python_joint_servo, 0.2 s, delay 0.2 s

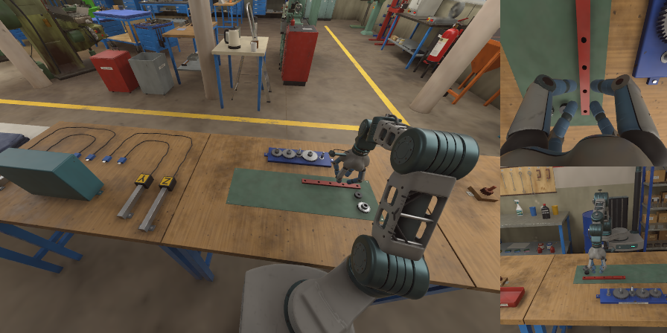R joints 57 -46 27 95 1 57 38, 559 -222 70, 1 -1 -100, 65 -76 1, 40, tips 0 -30 158, 30 0 157, 0 30 157, -29 0 157. Torso joints 588. Base. Camera 19 169 697, 67 5 -74, 7 -100 0
arm.servo_j([0.990, -0.796, 0.475, 1.659, 0.011, 0.997, 0.662])
arm.gripper.move(0.040)
arm.move_thumb(0.000, -0.030, 0.158)
arm.move_index(0.030, 0.000, 0.157)
arm.move_middle(0.000, 0.030, 0.157)
arm.move_ring(-0.029, 0.000, 0.157)
torso.move(0.588)
base.move(0.000, 0.000, 0.000)

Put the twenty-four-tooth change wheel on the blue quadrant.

arm.servo_j([1.158, -0.832, 0.339, 1.894, 0.010, 0.899, 0.517])
arm.move_index(0.029, 0.000, 0.157)
arm.move_ring(-0.030, 0.000, 0.157)
